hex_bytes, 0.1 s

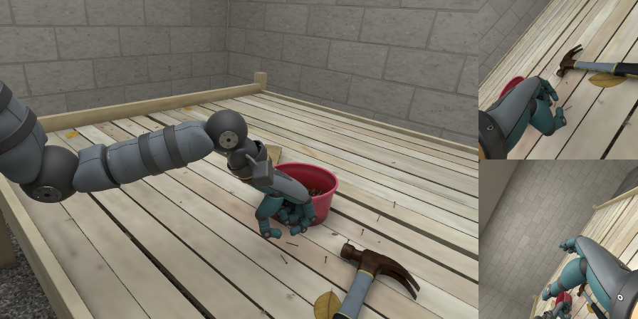R 138 32 39, -3 -17 98, 100 -5 2, 96, tips 15 -12 123, 21 106 124, 4 106 125, -13 107 122, -28 104 102. L 97 359 464, 2 100 -5, -95 0 -31, 6, tips 18 -32 106, 18 -63 108, 6 -43 74, -10 -40 66, -21 -39 59. Camera 858, 2 42 91, 100 -5 0

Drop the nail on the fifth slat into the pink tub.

8008008008008008000008008008008008008008008008008008008008008008007FB7FA8557FE8007E3EE1800800800800800800800800800800800800800800800
